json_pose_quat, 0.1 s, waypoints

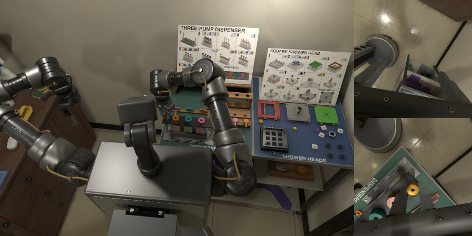R 505 55 1002, 0 1 -100, 54 84 1, 24. L 380 420 1166, 0 0 -100, 99 16 0, 110. Base. Camera -260 -150 2057, 58 11 -81, 11 -99 -6
{"right": {"position": [0.505, 0.055, 1.002], "rotation": [0.000, -0.281, -0.960, -0.004], "gripper": 0.024}, "left": {"position": [0.380, 0.420, 1.166], "rotation": [0.000, 0.650, 0.760, 0.001], "gripper": 0.110}, "base": [0.000, 0.000, 0.000]}

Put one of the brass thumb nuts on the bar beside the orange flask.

{"right": {"position": [0.505, 0.055, 0.997], "rotation": [0.000, -0.503, -0.864, -0.003], "gripper": 0.019}, "left": {"rotation": [0.001, 0.652, 0.758, 0.000]}}
